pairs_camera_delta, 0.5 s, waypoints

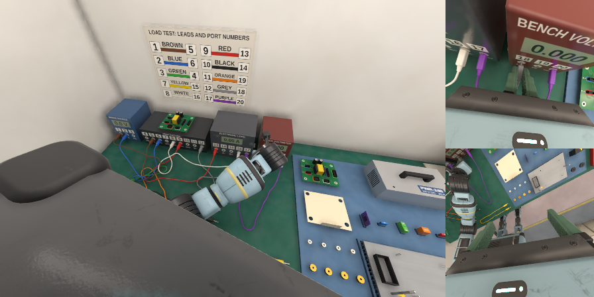R 339 -2 169, 0 68 73, 89 34 -32, 110. L 175 49 729, 12 10 99, 98 16 -13, 11. Base. Head 28 47. Camera 616, 0 -68 -73

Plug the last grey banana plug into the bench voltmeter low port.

R: position x=+0 y=+0 z=+0 | L: position x=+3 y=-11 z=+11 rotation rx=+0.1 ry=+0.1 rz=+0.0 grip=-11 | base forward=+0 left=+0 turn_left=+0.0
